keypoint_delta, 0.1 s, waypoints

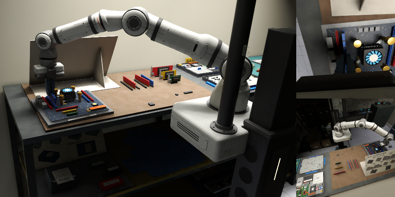R -386 497 1181, 0 100 0, 83 0 55, 5. Base. Camera 1430, 2 39 92, 100 -6 0

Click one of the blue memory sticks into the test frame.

R499508500504500503497500498 B500500500
